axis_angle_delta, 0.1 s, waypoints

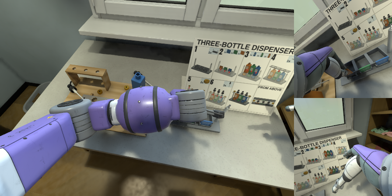R 411 -437 243, 44 45 -78, 71 -70 0, 96, tips 15 -12 123, 21 106 124, 4 106 125, -13 107 122. L 429 -107 106, 0 1 -100, -100 1 0, 0, tips 16 -37 124, 18 -50 125, 7 -45 63, -10 -43 56. Base. Head 3 54. Camera 147 3 574, 58 3 -81, 5 -100 0

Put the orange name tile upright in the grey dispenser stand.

right position: 0.0 0.0 -0.1; thumb: 0.0 0.0 0.0; ring: 0.0 0.0 0.0
left position: 0.0 -0.6 -0.6; rotation: -0.95 -0.29 -0.09 0.4; thumb: 0.3 -1.6 -0.6; index: 0.0 0.9 -0.4; middle: 0.0 0.0 0.0; ring: 0.0 0.1 0.0
base: 0.0 0.1 0.0
head: -0.1 -0.1
